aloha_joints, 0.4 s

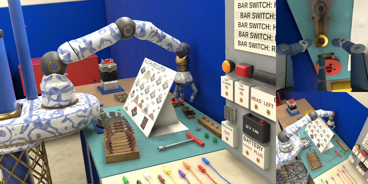R joints 0 64 13 59 -13 59 -127, 666 65 859, -1 1 -100, -76 65 1, 52, tips 0 -34 147, 29 17 146, -29 17 146. Torso joints 574. Base. Camera 62 -1321 1355, 24 93 -28, 96 -28 -9
[0.003, 1.118, 0.223, 1.024, -0.228, 1.027, -2.217, 0.37, 0.000, -0.034, 0.147, 0.029, 0.017, 0.146, -0.029, 0.017, 0.146, 0.574, 0.000, 0.000, 0.000]

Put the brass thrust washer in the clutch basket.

[0.002, 1.138, 0.221, 1.011, -0.229, 1.020, -2.214, 0.37, 0.000, -0.035, 0.147, 0.029, 0.017, 0.147, -0.029, 0.017, 0.147, 0.574, 0.000, 0.000, 0.000]
